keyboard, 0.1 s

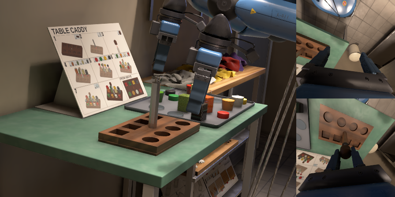R 45 217 1340, -17 98 0, 4 0 -100, 35. L 127 248 1061, -17 98 3, -20 0 -98, 94. Base. Camera 422, 2 23 97, 100 -8 0

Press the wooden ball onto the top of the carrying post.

R> f2 x10
